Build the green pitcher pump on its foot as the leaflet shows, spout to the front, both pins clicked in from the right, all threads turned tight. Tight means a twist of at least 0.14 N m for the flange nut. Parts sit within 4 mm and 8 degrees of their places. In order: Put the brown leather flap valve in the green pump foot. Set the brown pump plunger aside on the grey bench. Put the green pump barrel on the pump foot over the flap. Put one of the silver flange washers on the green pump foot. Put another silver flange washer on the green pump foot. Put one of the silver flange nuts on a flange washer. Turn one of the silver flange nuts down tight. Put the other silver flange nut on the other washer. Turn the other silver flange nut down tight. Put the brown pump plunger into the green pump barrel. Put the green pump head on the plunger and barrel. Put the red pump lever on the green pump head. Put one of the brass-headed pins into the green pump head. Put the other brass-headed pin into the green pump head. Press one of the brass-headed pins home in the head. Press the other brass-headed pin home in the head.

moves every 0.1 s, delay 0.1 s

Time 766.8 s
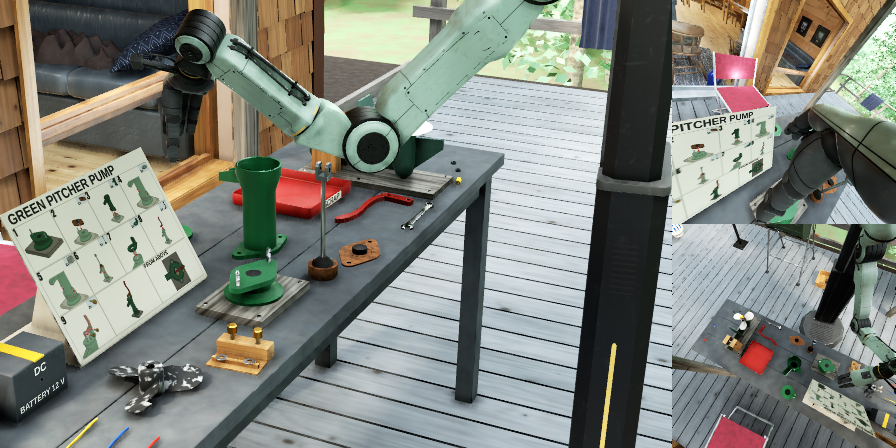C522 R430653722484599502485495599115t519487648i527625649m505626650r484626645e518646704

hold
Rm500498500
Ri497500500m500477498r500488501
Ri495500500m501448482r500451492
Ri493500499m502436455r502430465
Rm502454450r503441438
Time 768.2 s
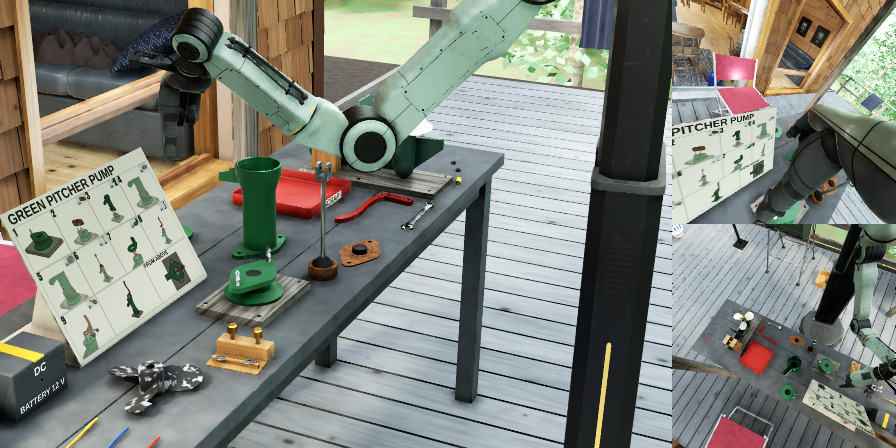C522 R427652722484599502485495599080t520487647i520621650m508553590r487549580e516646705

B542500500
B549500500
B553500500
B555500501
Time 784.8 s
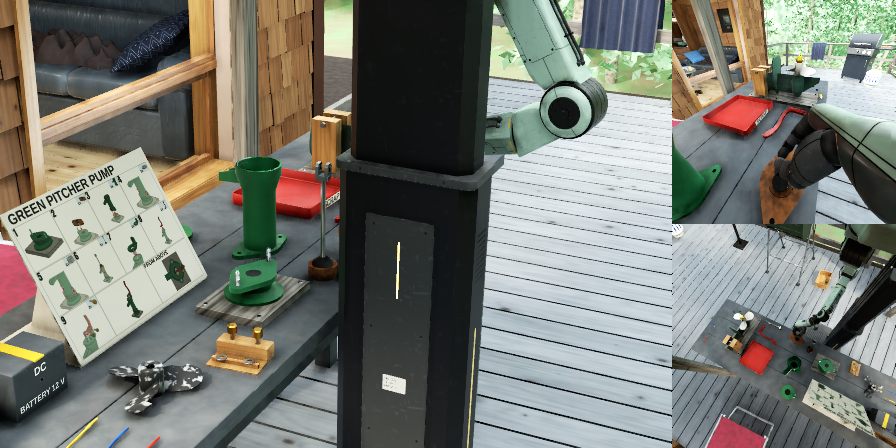C522 R518707800447582522538500592000t522551644i523566646m508554575r486551568e609634715

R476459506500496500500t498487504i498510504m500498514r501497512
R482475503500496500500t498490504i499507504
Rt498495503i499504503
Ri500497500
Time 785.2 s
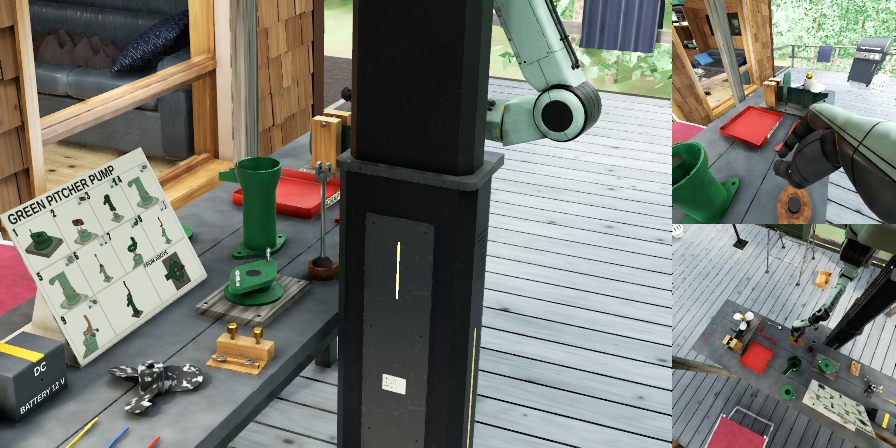C522 R510691803446582519534500594000t520543648i521573650m508552586r487548577e606636717

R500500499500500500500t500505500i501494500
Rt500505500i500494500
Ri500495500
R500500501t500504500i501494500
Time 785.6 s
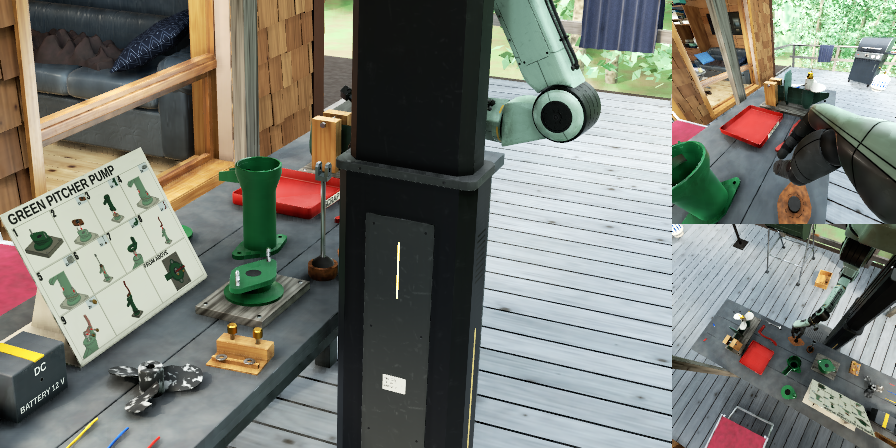C522 R510691802446582519533500594000t519547649i522568651m508552589r487548580e606636717

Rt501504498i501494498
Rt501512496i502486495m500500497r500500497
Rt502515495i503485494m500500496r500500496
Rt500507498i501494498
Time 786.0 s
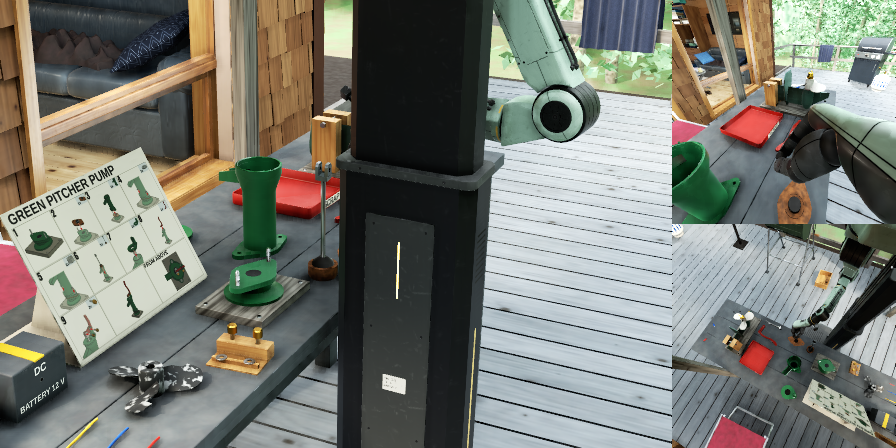C522 R510691803446582519533500594000t520549648i522563650m508552588r487548579e606636717

Rt500502499i500497499m500500496r500500497
Ri500497499m500500496r500500497
R503505499t500500499i500499500m500500498
R509516496t500489501i499510501m500500502r500500501
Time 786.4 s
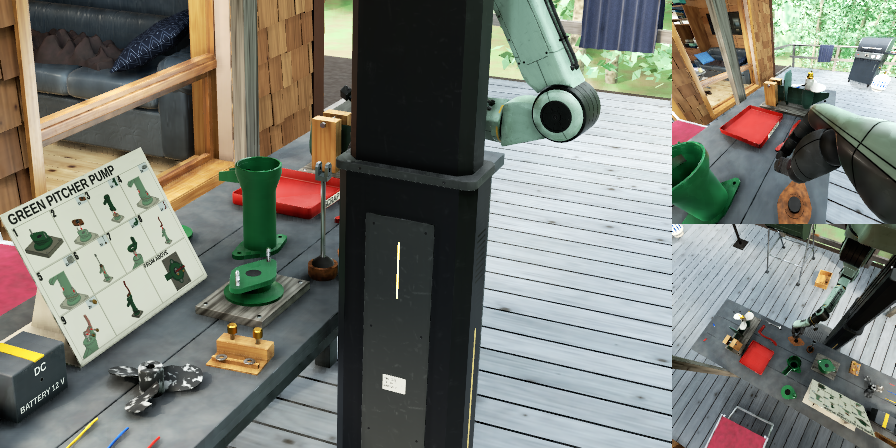C522 R510691803446582519533500594000t519549648i522564650m508552583r487548574e606636717

R516527493t500476501i498523501m500500506r500500505
R521535491t500473500i497527499m500500507r500500506
R522538490500501500500i498519499m500499504
R521539490m500500502
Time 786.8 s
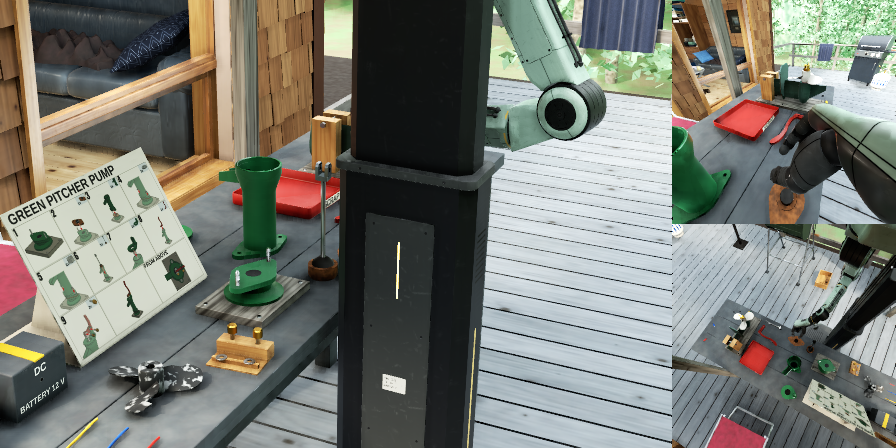C522 R517705800446582519534500594026t519525649i520588651m508552589r487548579e608633711

R519536491
R516531493501501500500
R511526495
R505521497500500500500t500501501i500499500
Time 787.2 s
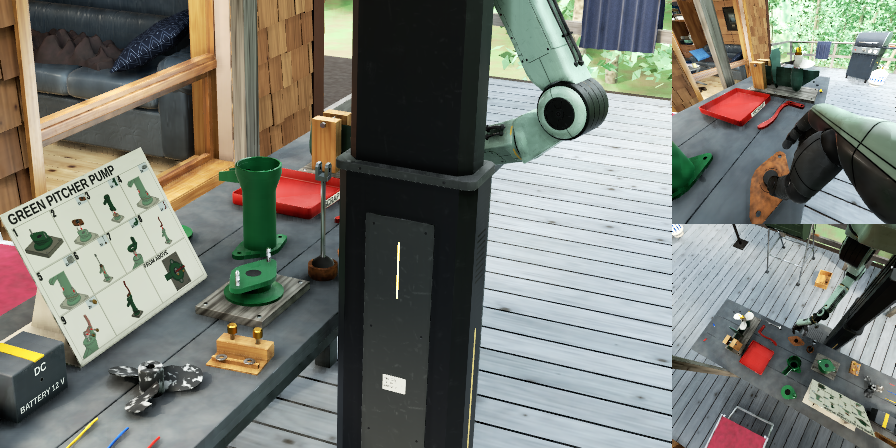C522 R524718796446582520535500594033t519520648i519592650m508552590r487548580e607632709

R502515499
hold
R500501500t501500500
R500500500
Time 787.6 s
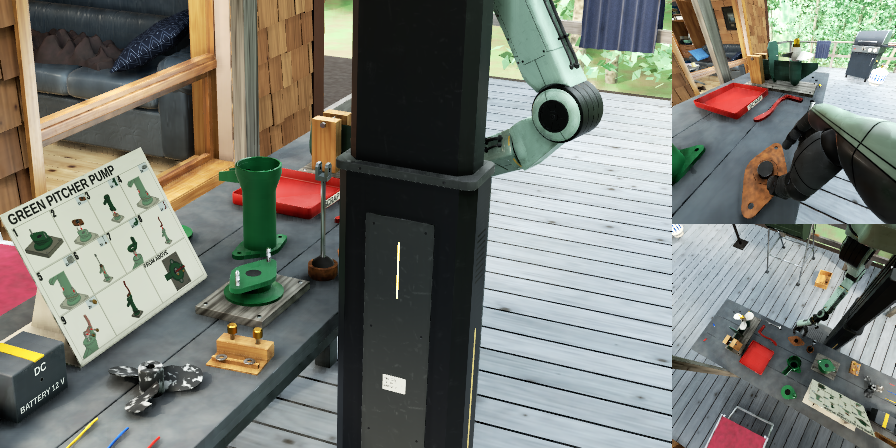C522 R526725796446582520535500594032t519521649i519592650m508552590r487548580e605633709

hold
hold
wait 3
R493510503
R487521506
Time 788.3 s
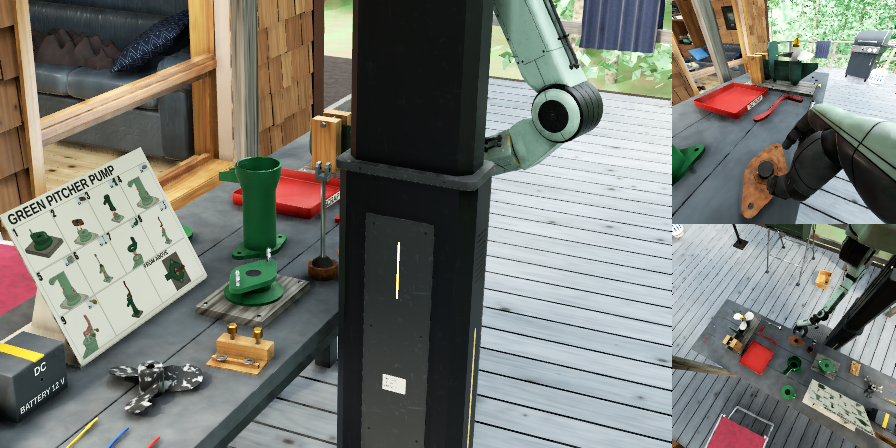C522 R526726796446582520535500594032t520520649i519592650m508552590r487548580e605633709

R485523508
R486521506499501500500
R489516504
R492511503500500500500
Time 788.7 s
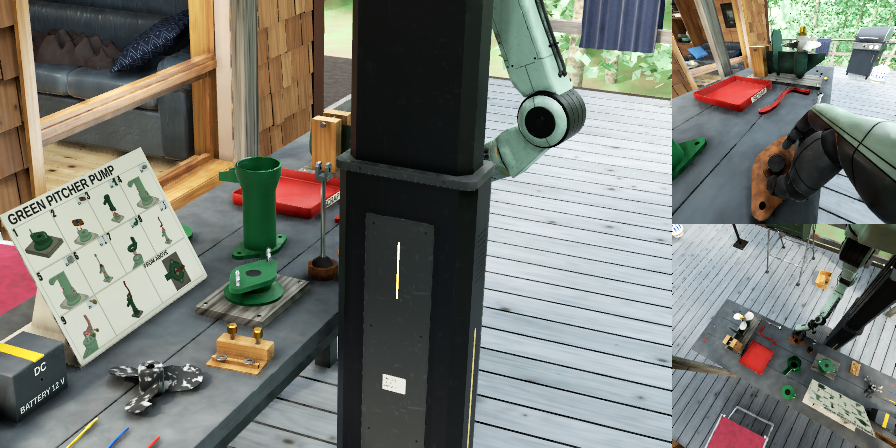C522 R519735799446582520535500594032t520520649i519592650m508552590r487548580e600639718

R496506501
hold
hold
hold
hold
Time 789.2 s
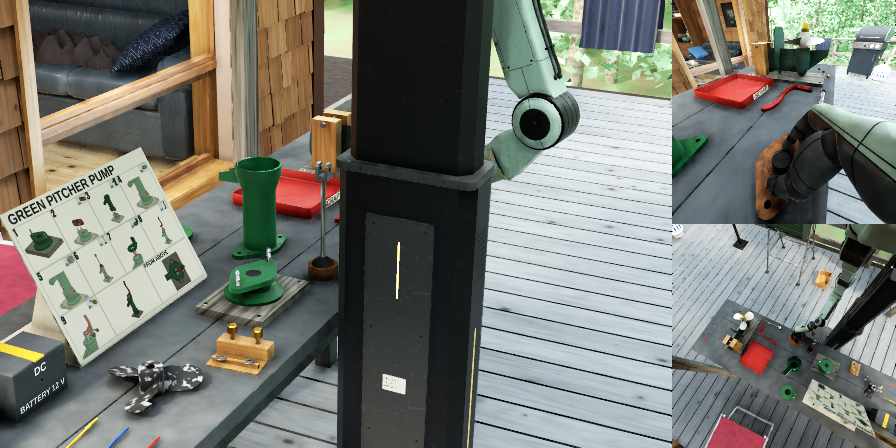C522 R517738799446582520535500594032t520520649i519592650m508552590r487548580e598641721

R500501500
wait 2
Rt499503500i500496500
Rt499505500i500494500
hold
Rt499505500i500494500
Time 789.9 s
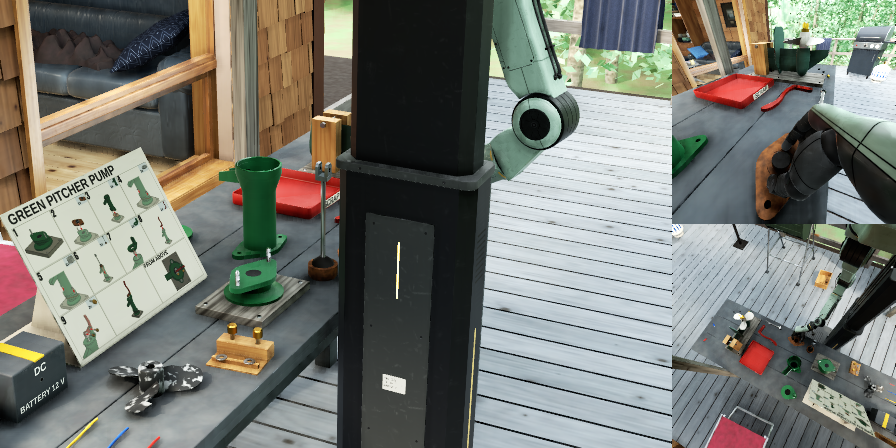C522 R517738799446582520535500594028t520523649i520588650m508552590r487548580e598641721

Rt499505500i500494500
Ri500494500
Rt499505500i500498500
Rt499505500
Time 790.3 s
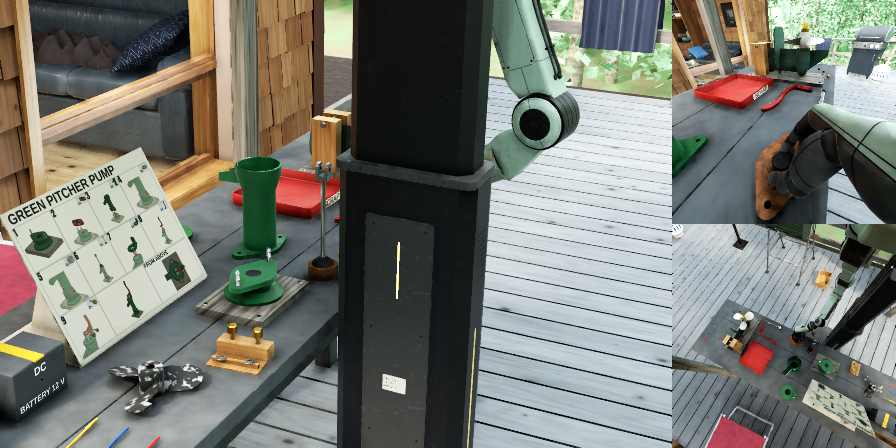C522 R517738799446582520535500594021t520527649i520584651m508552590r487548580e598641721

Rt499506499
Rt499506499
Rt499505500
hold
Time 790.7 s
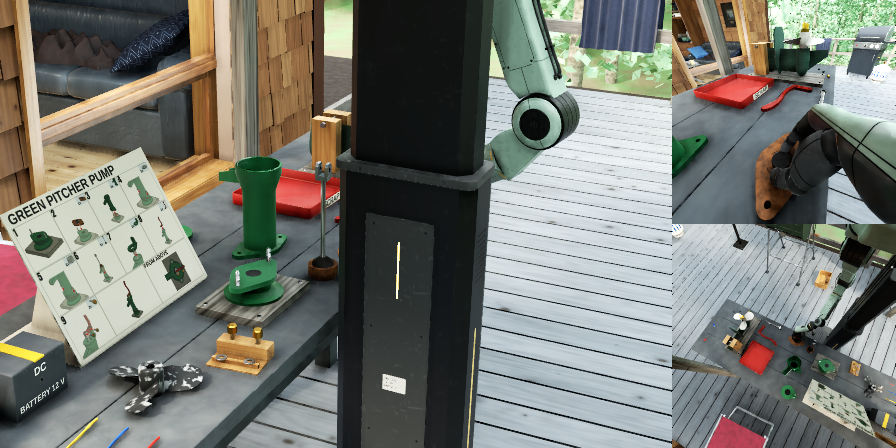C522 R517738799446582520535500594015t520533648i520584651m508552590r487548580e598641721

Rt500503500
Rt500505498i501491498m500500499r500500499
Rt500511496i502483496m500500496r500500497
Rt501517495i503478494r500500496
R500500500t501517495m500500496
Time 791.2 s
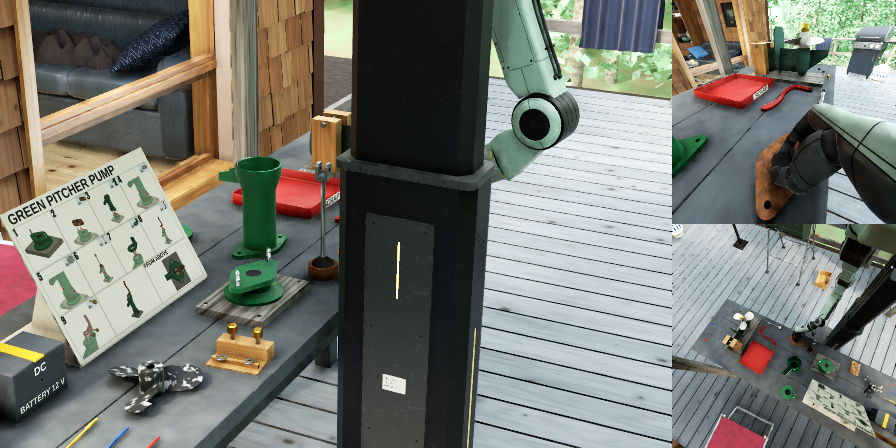C522 R517738799446582520535500594012t520535648i520582650m508552587r487548578e598641721

Rm500500496r500500497
Rt501514496i503484496m500500496r500500497
Rt500508498i501490498m500500496r500500497
Rt500506498i501492498m500500496r500501497
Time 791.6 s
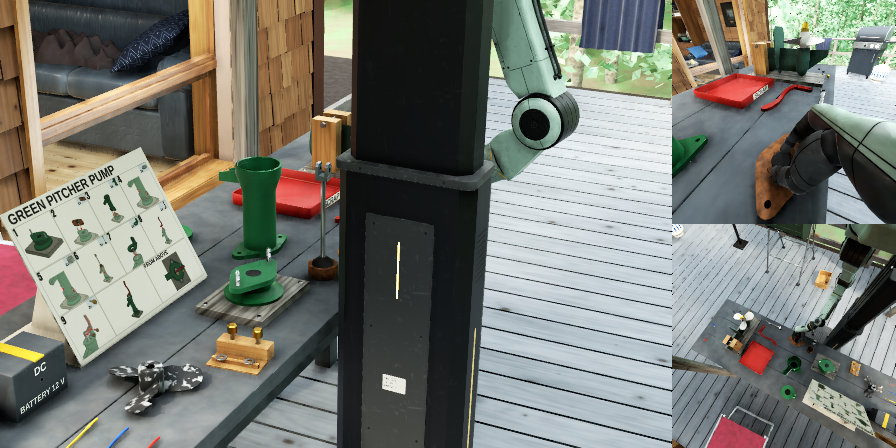C522 R518738799446582520535500594012t520536648i520581650m508552582r487548574e598641721

Rm500500496r500501497
Rm500500496r500501497
Rm500501497r500501497
hold
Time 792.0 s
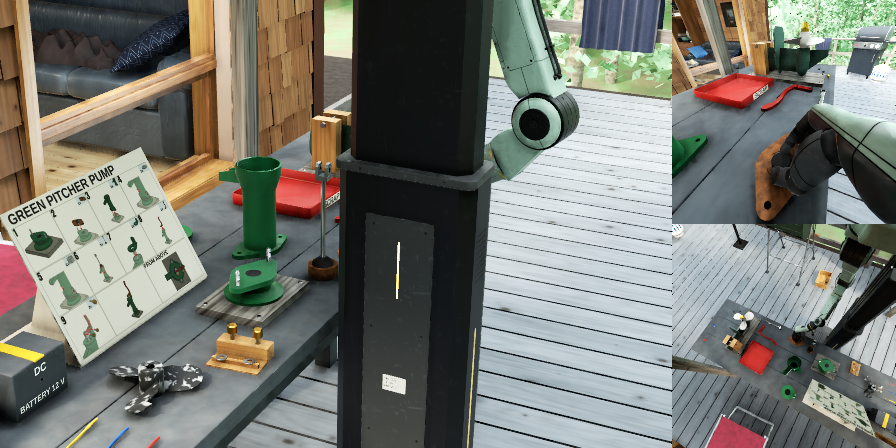C522 R518738799446582520535500594013t520535648i520581650m508552577r487550570e598641721

hold
Rt500508499m500501499r499502499
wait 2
Rt500504499i500496499r500499500
Rt500500499i500499500m500499501
Rt500499500i500501500
Rt500499500
Rt500499500i500501500
Rt500499500i500501500
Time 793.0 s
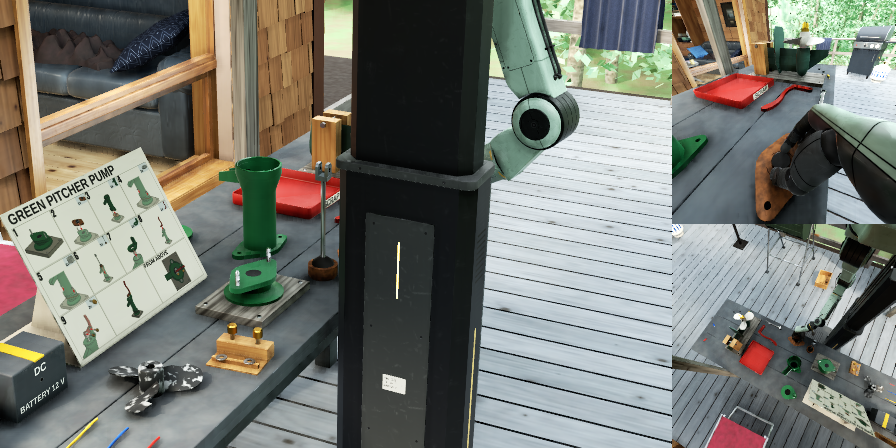C522 R518738799446582520535500594016t520533648i520583650m508553576r486551568e598641721

Rt500497500i500502500
hold
Rt500497500
hold
R500501500
R500502500t500500499
R500503500t500501500
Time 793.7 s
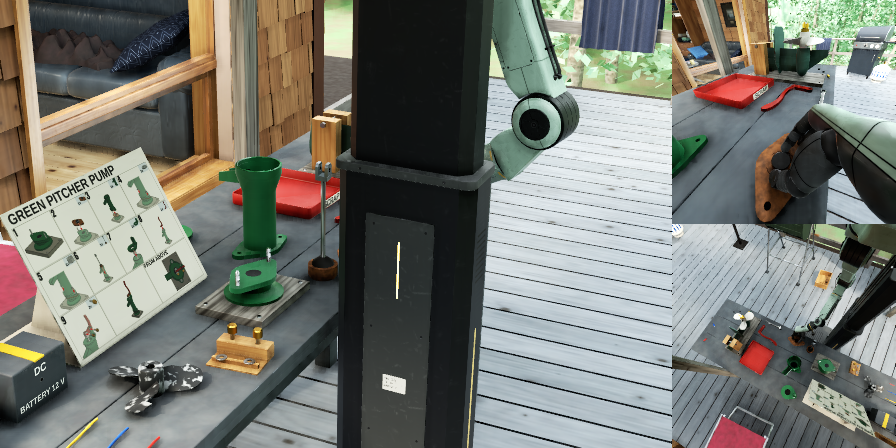C522 R517738799446582520535500594020t520530648i520585650m508553576r486551568e598641721

hold
hold
Rt499500501i500497500m499499513r501497512
Rt499503500i500496500
Ri500495500
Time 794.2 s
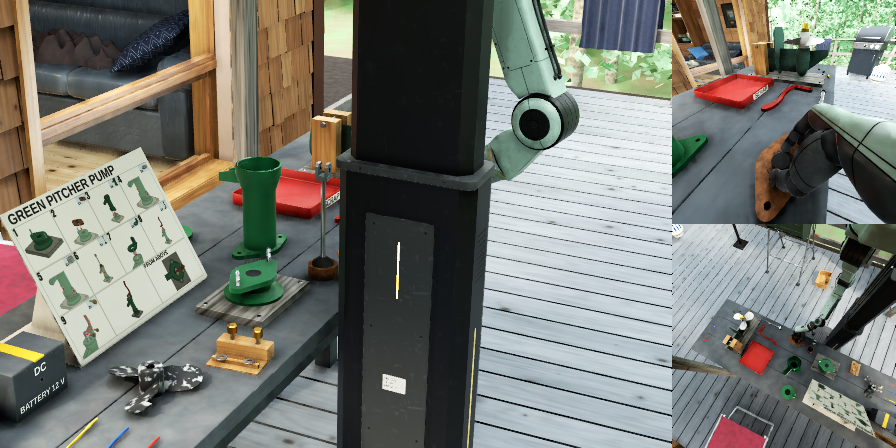C522 R518738799446582520535500594019t521530648i520584650m508552579r486550570e598641721

Rt499504500i500495500
Ri500494500
Rt499503500i500499499
Rt499505499i500493498r500501499
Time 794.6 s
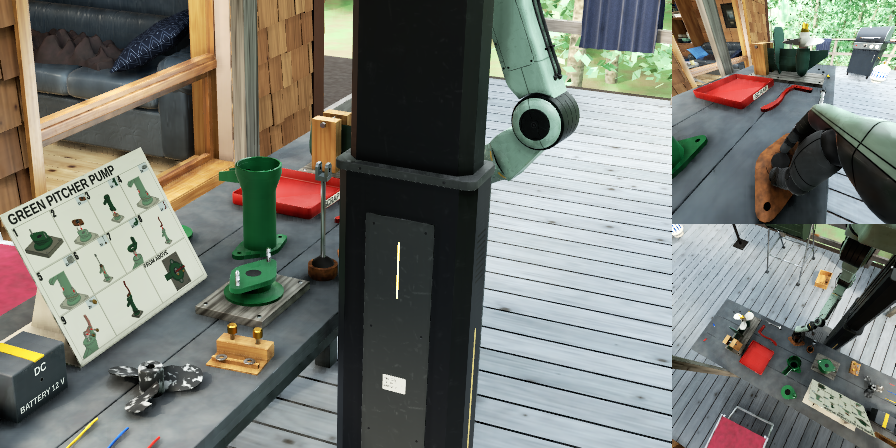C522 R518738799446582520535500594015t521532649i520582651m508552589r487548579e598641721

Rt500512497i502486496m500500497r500500497
Rt500518495i503479495m500500496r500500496
Rt500517495i503480495
Rm500500496r500500497
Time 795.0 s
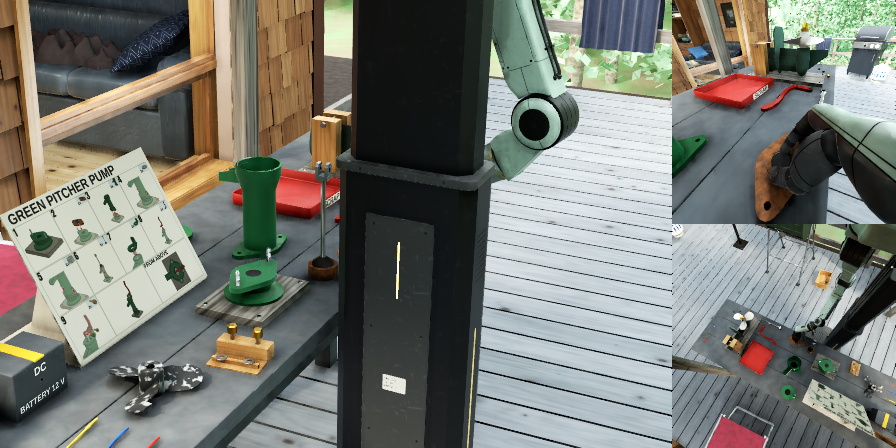C522 R518738799446582520535500594012t521534648i521580650m508552586r487548576e598641721

Rt500517495m500500496r500500497
Rr500500497
Rm500500496r500501497
Rr500501497
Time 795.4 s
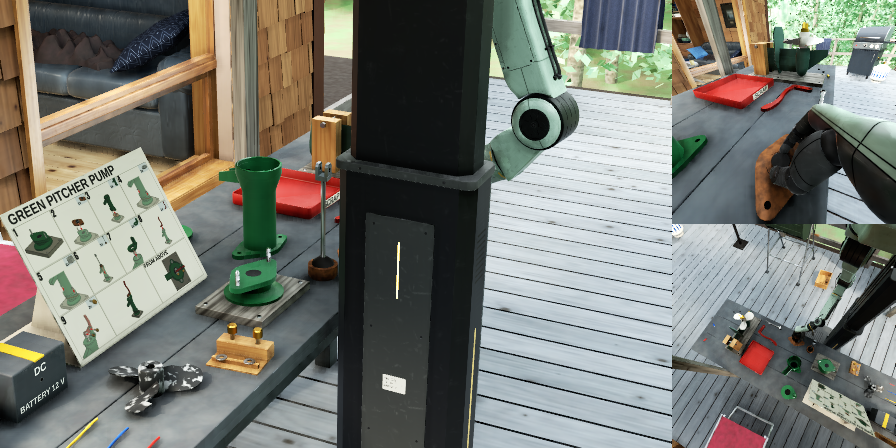C522 R518738799446582520535500594012t521535648i521580650m508552582r487548573e598641721

R500497499m500500496r500501497
R500488499
R499474501t500514497i502484496m500501497r499501498
R499463501t501508498i501490498
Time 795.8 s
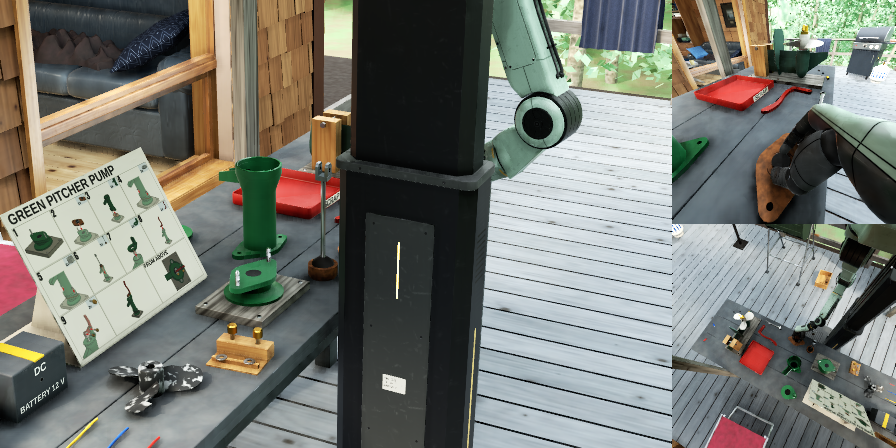C522 R517734799446582520535500594012t519534648i521579650m508552577r487549569e599640720

R496457504t502507498i501492498m500501498r500502498
R488456511t502510497i501490497r500502499
R481457518t502513497i501488497m500501500
R477457521t502515496i502486496
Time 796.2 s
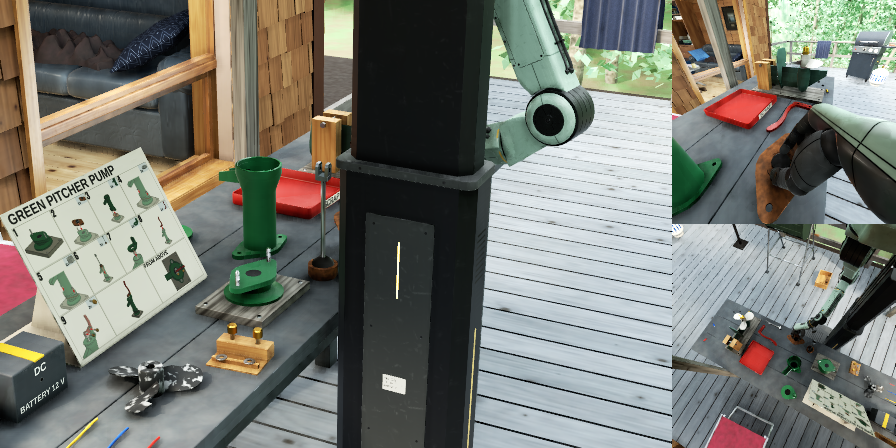C522 R514715802446582520535500594014t520533648i520579650m508554575r486552567e603637716

R476458521500499500500t502517496i502485496
R475458520t503518495i503483495
R474459517500498501500
R472459514t502519495i503481495
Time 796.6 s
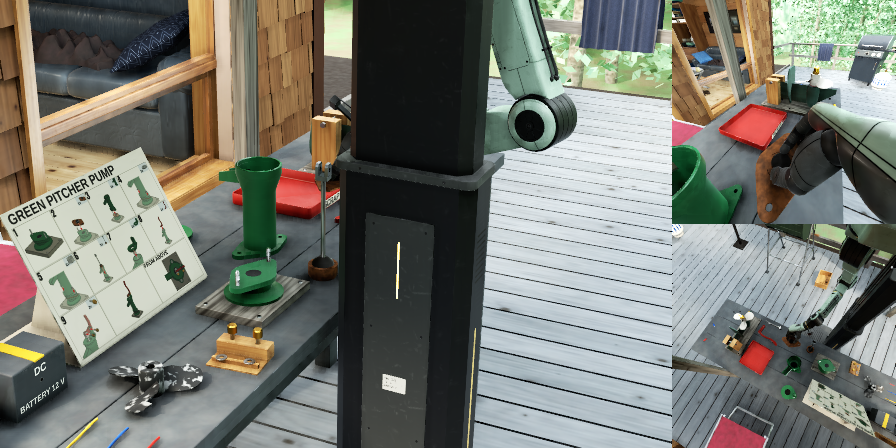C522 R503696811446582519534501594013t520534648i521579650m508554576r486552567e596641718

R469460509501497500500
R465461503501494500500
R464464496500492500500
R464468487500490500500
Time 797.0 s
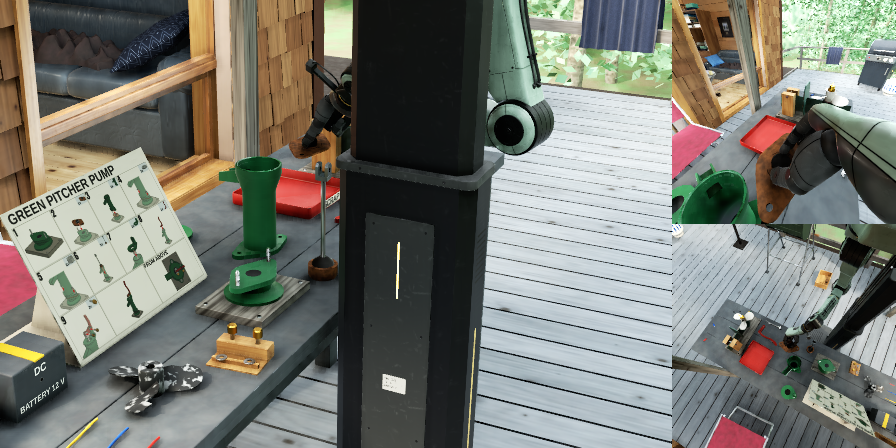C522 R488679814445582516528500596013t520534648i521579650m508554576r486552567e588646727

R466474477500486500500
R470481469499483500500
R476488465499482501500
R482494464500482501500
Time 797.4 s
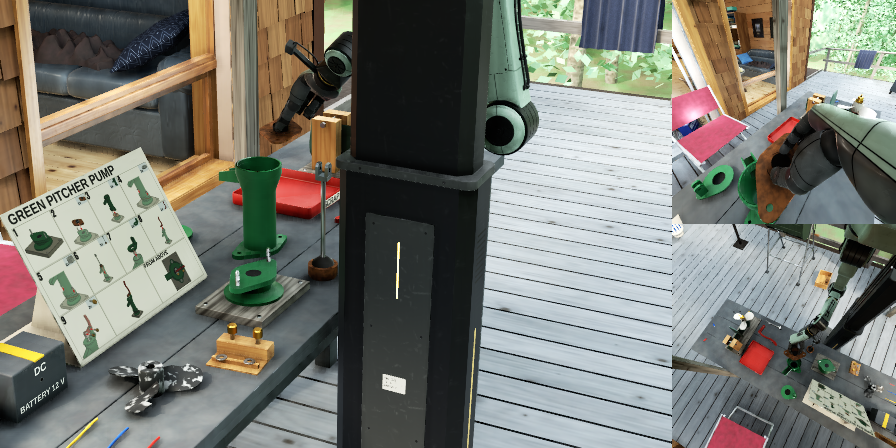C522 R473668800443582502503500600013t520534648i521578650m508554576r486552567e584648735

R488500464500481501500
R492503465499481501500t504519495
R495505467499481501500
R497507468499481501500
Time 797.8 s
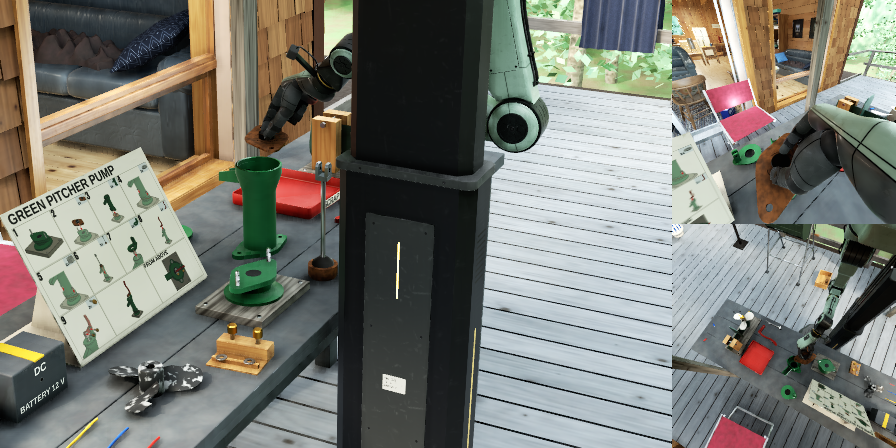C522 R469668785444582488479500598013t520534648i521578650m508554576r486552567e588647735

R499508469499482501500
R500509471499482500500
R502510473499481500500
R503510474499481501500
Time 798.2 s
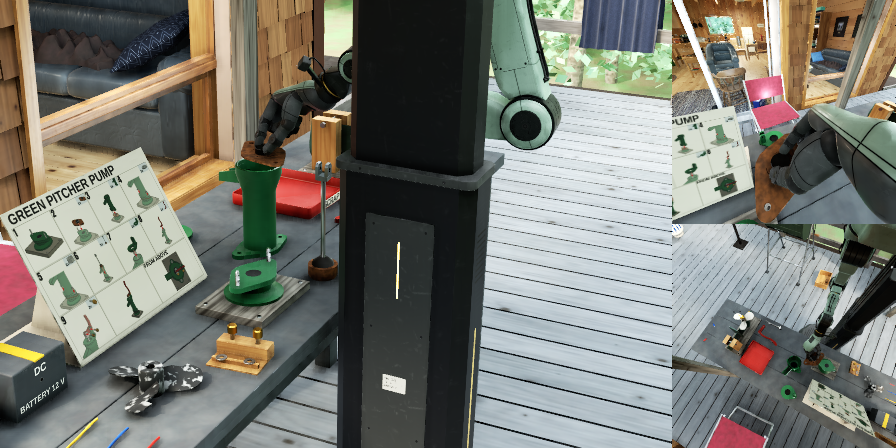C522 R469672771450582472452500588013t521534649i521578650m508554576r486552567e594645733

R503510475499482501500
R503510478500483500500
R504510479499483500500
R505510480499482500500
